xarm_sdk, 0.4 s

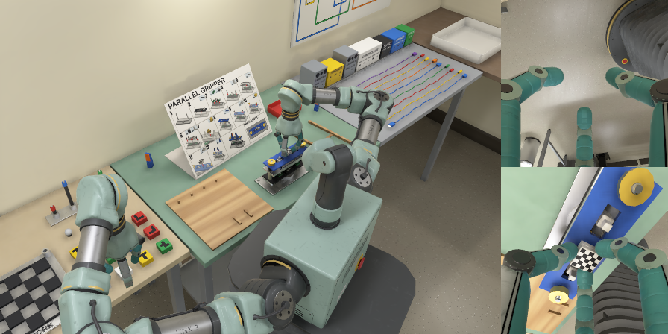R 349 -437 126, 0 0 -100, -96 26 0, 23, tips 0 -16 145, 19 11 146, -18 11 146. L 353 321 298, 0 0 -100, 0 -100 0, 50, tips 0 33 147, 29 -16 147, -29 -17 146. Base. Camera -174 647 1130, 39 -63 -67, -84 -55 3
right.set_servo_cartesian([348.6, -437.3, 126.0, 179.8, -0.3, -105.2])
right.set_gripper_position(137)
right.move_thumb(0.0, -16.4, 145.5)
right.move_index(18.5, 10.7, 146.1)
right.move_middle(-17.7, 10.6, 146.0)
left.set_servo_cartesian([353.3, 320.6, 298.5, -179.9, 0.1, 0.0])
left.set_gripper_position(300)
left.move_thumb(0.0, 33.2, 146.8)
left.move_index(28.6, -16.3, 146.6)
left.move_middle(-28.7, -16.5, 146.1)
base.move(0.0, 0.0, 0.0)

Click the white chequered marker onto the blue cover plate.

right.set_servo_cartesian([348.2, -436.8, 113.8, 179.9, -0.4, -105.4])
right.set_gripper_position(49)
right.move_thumb(0.0, -7.0, 141.1)
right.move_index(0.1, 3.4, 137.1)
right.move_middle(1.1, 4.2, 137.0)
left.set_servo_cartesian([353.2, 320.8, 298.5, -179.9, 0.1, 0.0])
left.set_gripper_position(302)
left.move_thumb(0.0, 33.4, 146.9)
left.move_index(28.9, -16.4, 146.7)
left.move_middle(-28.7, -16.6, 146.0)
base.move(0.0, -0.1, 0.0)
